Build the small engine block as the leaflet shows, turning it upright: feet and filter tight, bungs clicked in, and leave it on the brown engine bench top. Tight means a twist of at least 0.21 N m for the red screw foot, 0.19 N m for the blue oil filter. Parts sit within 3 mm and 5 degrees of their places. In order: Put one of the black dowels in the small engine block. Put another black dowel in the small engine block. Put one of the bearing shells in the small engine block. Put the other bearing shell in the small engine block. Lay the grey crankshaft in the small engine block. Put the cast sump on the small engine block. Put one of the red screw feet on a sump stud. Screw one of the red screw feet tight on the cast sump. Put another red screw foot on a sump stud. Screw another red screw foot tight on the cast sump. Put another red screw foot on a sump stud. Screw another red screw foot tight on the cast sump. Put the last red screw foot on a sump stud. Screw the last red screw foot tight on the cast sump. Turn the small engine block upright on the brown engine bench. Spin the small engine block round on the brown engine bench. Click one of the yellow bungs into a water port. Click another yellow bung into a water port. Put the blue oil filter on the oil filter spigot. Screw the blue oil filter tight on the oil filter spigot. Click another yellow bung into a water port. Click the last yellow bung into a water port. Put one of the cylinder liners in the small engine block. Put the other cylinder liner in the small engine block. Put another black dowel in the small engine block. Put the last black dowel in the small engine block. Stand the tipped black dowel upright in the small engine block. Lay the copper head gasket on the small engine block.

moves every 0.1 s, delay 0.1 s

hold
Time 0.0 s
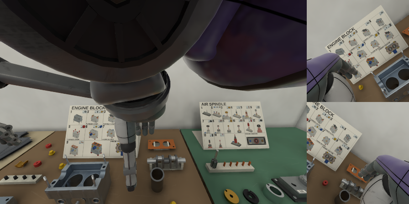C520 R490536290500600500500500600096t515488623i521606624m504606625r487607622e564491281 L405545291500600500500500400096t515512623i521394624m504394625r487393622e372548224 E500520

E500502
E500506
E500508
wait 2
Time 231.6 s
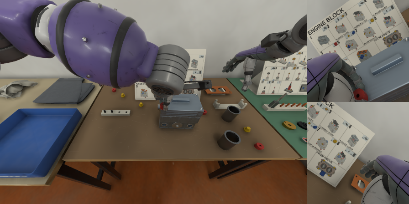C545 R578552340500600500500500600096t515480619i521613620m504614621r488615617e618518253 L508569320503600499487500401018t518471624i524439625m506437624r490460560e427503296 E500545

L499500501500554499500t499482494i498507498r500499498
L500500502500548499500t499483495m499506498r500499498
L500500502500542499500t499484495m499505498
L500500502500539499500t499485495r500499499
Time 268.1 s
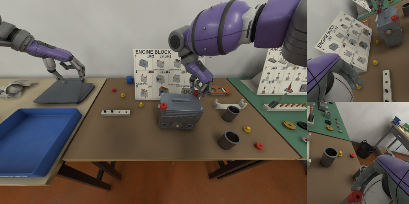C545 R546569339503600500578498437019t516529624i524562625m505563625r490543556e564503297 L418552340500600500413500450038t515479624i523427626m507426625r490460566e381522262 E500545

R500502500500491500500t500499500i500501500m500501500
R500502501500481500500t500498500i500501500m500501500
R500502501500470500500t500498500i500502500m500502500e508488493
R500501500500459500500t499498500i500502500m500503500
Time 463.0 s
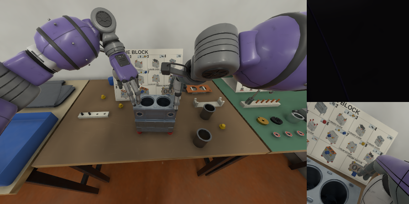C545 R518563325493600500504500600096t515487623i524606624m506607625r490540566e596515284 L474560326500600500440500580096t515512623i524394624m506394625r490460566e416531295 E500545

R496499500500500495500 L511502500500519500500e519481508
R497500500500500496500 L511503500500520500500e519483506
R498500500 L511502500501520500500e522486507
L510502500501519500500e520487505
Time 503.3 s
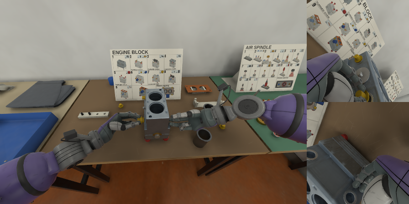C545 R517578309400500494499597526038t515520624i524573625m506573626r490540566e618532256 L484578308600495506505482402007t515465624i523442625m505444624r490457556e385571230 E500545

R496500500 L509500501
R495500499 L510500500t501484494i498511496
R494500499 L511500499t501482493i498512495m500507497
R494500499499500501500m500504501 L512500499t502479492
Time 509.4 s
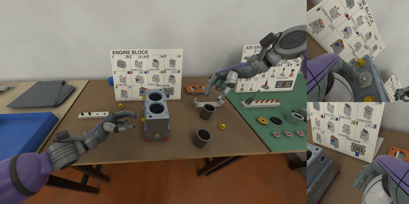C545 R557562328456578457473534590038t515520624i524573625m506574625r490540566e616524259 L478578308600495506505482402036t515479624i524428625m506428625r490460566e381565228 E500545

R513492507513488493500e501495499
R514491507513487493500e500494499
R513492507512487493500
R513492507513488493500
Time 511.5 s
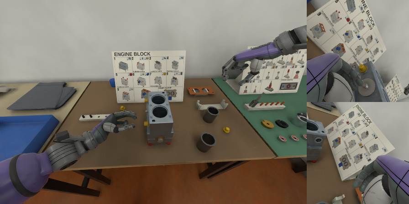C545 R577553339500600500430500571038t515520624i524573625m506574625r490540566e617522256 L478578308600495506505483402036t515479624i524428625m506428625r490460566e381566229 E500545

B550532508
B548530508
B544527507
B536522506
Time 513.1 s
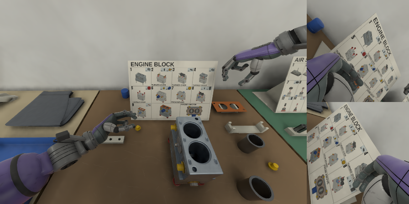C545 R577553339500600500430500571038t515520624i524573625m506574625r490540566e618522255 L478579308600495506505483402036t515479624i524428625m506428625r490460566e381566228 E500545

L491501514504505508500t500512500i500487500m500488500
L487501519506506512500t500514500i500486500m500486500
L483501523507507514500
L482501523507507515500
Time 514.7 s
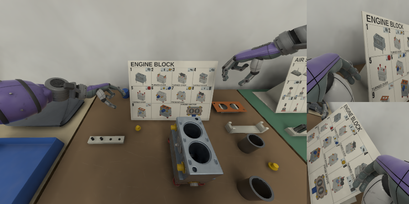C545 R577553339500600500430500571038t515520624i524573625m506574625r490540566e618522255 L455584345568571482464511407067t515494624i524412625m506412625r490460566e384534268 E500545

L497502527507508516500
L499502527508507516500
L500502528508507515500
L501502529508508515500
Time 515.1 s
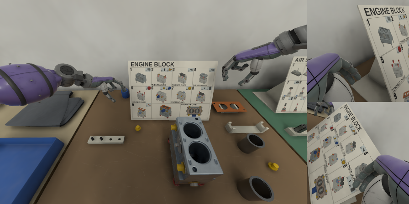C545 R577553339500600500430500571038t515520624i524573625m506574625r490540566e618522255 L453585357548586484452511413067t515494624i524412625m506412625r490460566e393531278 E500545

L501503528507508515500
L501502529508507516500
L501502528508507516500
L502503527507507516500
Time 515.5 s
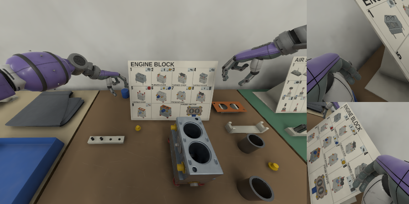C545 R577553339500600500430500571038t515520624i524573625m506574625r490540566e618522255 L452587368529595489441508420067t515494624i524412625m506412625r490460566e401529286 E500545

L502503527507507515500
L501503526507507514500
L501503519506505511500
L501502511504503507500
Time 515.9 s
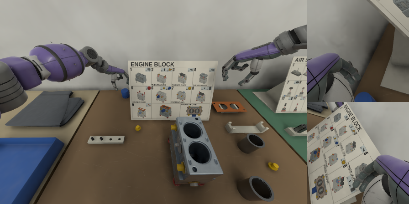C545 R577553339500600500430500571038t515520624i524573625m506574625r490540566e618522255 L452588380506600497432502427067t515494624i524412625m506412625r490460566e414529295 E500545

L500500506
hold
hold
hold
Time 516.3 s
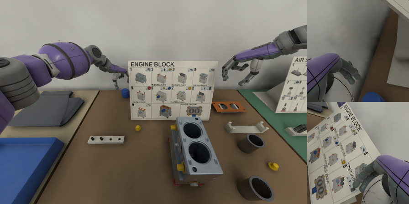C545 R577553339500600500430500571038t515520624i524573625m506574625r490540566e618522255 L452588383500600500430500429067t515494624i524412625m506412625r490460566e418529296 E500545

L500503500
L500506500500501500500
L500512500
L500517500
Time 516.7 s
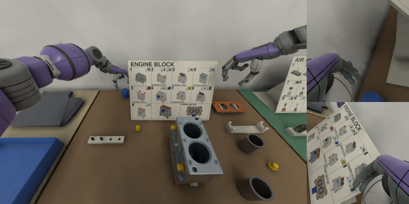C545 R577553339500600500430500571038t515520624i524573625m506574625r490540566e618522255 L452590383500600500429500429067t515494624i524412625m506412625r490460566e418530297 E500545

L500521499500500501500
L500521500
L500520500
L500516500
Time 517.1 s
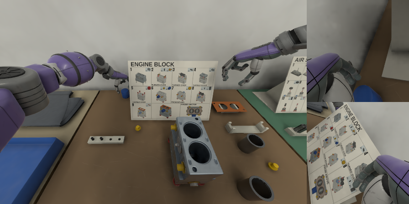C545 R577553339500600500430500571038t515520624i524573625m506574625r490540566e618522255 L452599383499600500429500430067t515494624i524412625m506412625r490460566e420534297 E500545

L500512500
L500508500
hold
hold
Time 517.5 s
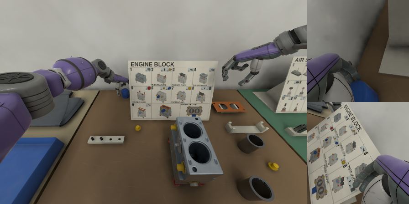C545 R577553339500600500430500571038t515520624i524573625m506574625r490540566e618522255 L452603383499600500429500430067t515494624i524412625m506412625r490460566e421538297 E500545

hold
Lt500494500i500505500m500505500
hold
Lt500494500i500505500m500505500
Lt500495500i500505500m500505500
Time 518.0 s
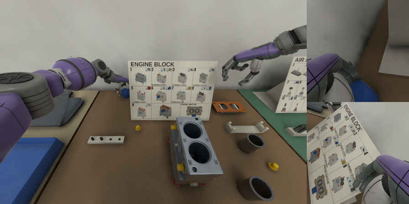C545 R577553339500600500430500571038t515520624i524573625m506574625r490540566e618522255 L452603383499600500429500430058t516489624i524416625m506416625r490460566e421538297 E500545

Lt499496500i500505500m500505500
Lt499496500i500505500m500505500
Lt500496500i500505500m500505500
Lt500496500i500505500m500505500
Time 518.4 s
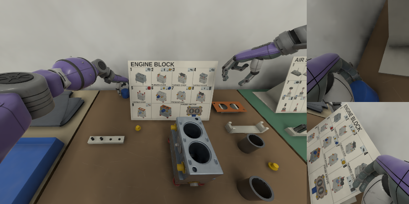C545 R577553339500600500430500571038t515520624i524573625m506574625r490540566e618522255 L452603383499600500429500429048t515485624i524422625m506422625r490460566e421538297 E500545

Lt500496500i500505500m500505500
Lt500501500i499500500m500505500
Lt501490499i499505499m500504499r500500499
Lt502479496i499510498m500508497r500500497
Lt503469492i499514497m500512495
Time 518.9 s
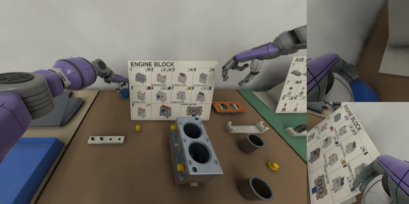C545 R577553339500600500430500571038t515520624i524573625m506574625r490540566e618522255 L452603383499600500429500429044t515484624i523425625m506426626r490460566e421538297 E500545

Lt502471492r500500497
L501498500t502471492i498516497m500514496r500500497
L501496500
L500492500r500500497
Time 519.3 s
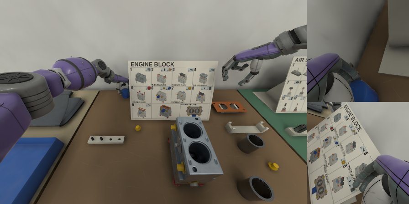C545 R577553339500600500430500571038t515520624i524573625m506574625r490540566e618522255 L452603383499600500429500430041t515481624i524425625m506426625r490460561e421537297 E500545

L499487500
L500486500r500499497
L501488500
L500493500
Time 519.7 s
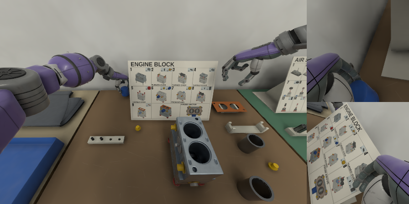C545 R577553339500600500430500571038t515520624i524573625m506574625r490540566e618522255 L452598383499600500429500430041t515481624i524425625m506426625r490459558e420535297 E500545

Lr500499498
hold
hold
L500492500
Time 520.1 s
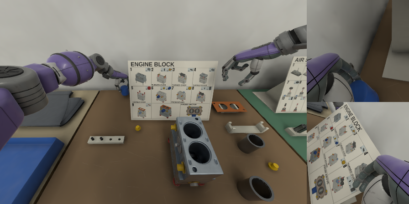C545 R577553339500600500430500571038t515520624i524573625m506574625r490540566e618522255 L452597383499600500429500429041t515481624i524425625m506426625r490458556e419534297 E500545

L500482500
L500468500
L500456500
L501447500
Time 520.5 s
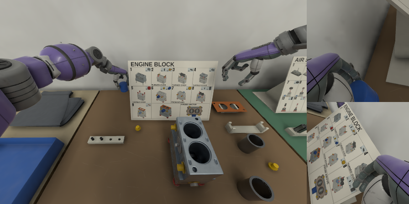C545 R577553339500600500430500571038t515520624i524573625m506574625r490540566e618522255 L452585383499600500429500430041t515481624i524425625m506426625r490458556e417527296 E500545

L500444500
L500446500
L500443501
L500444500
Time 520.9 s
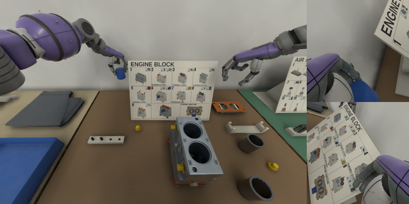C545 R577553339500600500430500571038t515520624i524573625m506574625r490540566e618522255 L452564383499600500429500430041t515481624i524425625m506426625r490458556e417518296 E500545

L500445500
L500447500
L501451500
L501462500
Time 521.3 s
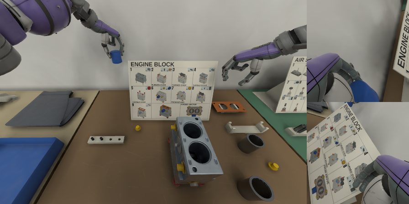C545 R577553339500600500430500571038t515520624i524573625m506574625r490540566e618522255 L452541383500600500429500430041t515481624i524425625m506426625r490458556e423508296 E500545

L501476500
L500489500
hold
hold
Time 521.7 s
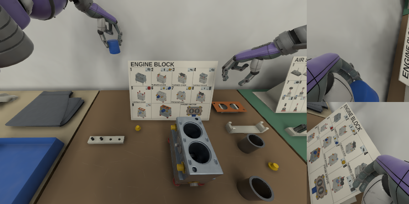C545 R577553339500600500430500571038t515520624i524573625m506574625r490540566e618522255 L452532383500600500429500430041t515481624i524425625m506426625r490458556e432504297 E500545

hold
B499499500
B495496500
B487490500
B477482501
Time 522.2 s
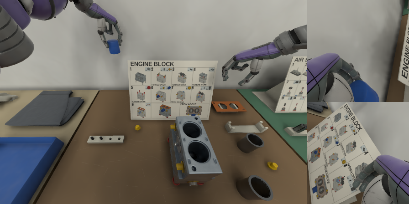C545 R577553338500600500430501571038t515520624i524573625m506574625r490540566e618521254 L452533383500600500429500430041t515481624i524425625m506426625r490458556e433504297 E500545

B469476501
B463471501
B458467501
B457466501
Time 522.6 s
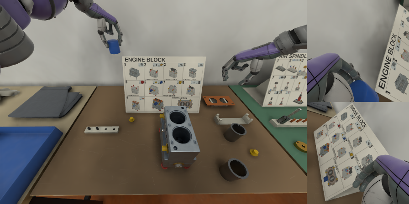C545 R577553338500600500430500571038t515520624i524573625m506574625r490540566e616522257 L452532383500600500429500430041t515481624i524425625m506426625r490458556e431504300 E500545

B459468501
B462470501
B467474501
B473479500
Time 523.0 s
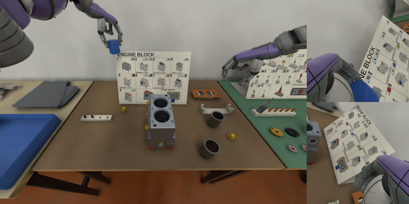C545 R577553339500600500430500571038t515520624i524573625m506574625r490540566e618522255 L452532383499600500429500430041t515481624i524425625m506426625r490458556e432504298 E500545

B482487500
B492494500
hold
hold
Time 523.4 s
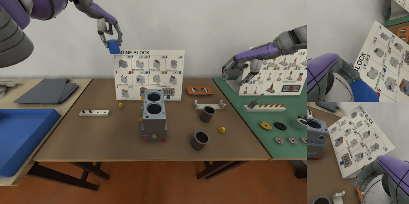C545 R577553339500600500430500571038t515520624i524573625m506574625r490540566e618522255 L452532383499600500429500429041t515481624i524425625m506426625r490458556e432504298 E500545

hold
hold
hold
Lt501472493r500499500
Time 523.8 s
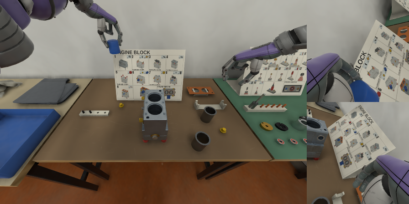C545 R577553339500600500430500571038t515520624i524573625m506574625r490540566e618522255 L452532383499600500429500430041t515481624i524425625m506426625r490458556e432504298 E500545

hold
hold
L500492500
L500486499e530497505
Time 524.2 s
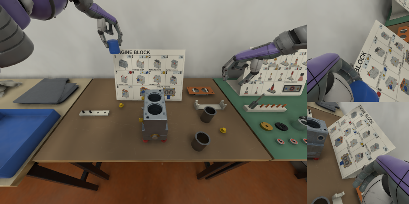C545 R577553339500600500430500571038t515520624i524573625m506574625r490540566e618522255 L452532383499600500429500430041t514482624i524426625m506426625r490457556e432504297 E500545

L502489498e525497503
Le510499501
hold
hold
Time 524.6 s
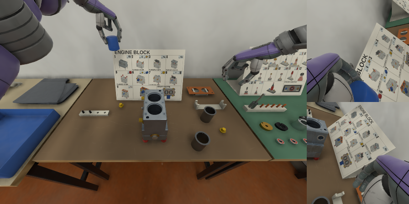C545 R577553339500600500430500571038t515520624i524573625m506574625r490540566e618522255 L452528382500600500429500430041t514482624i524426625m506426625r490457556e441503299 E500545

hold
hold
L497498497500501500500t503471492e473496493
L495499488500502500500e444493486
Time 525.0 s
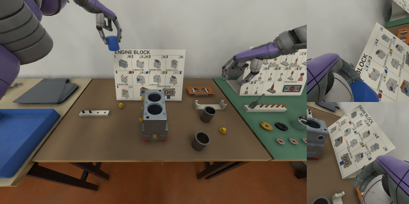C545 R577553339500600500430500571038t515520624i524573625m506574625r490540566e618522255 L452528382499600500429499430041t514482624i524426625m506426625r490457556e437503298 E500545

L490500475500504499500
L488500464500506499500
L487497457500508499500
L486499454500509499500
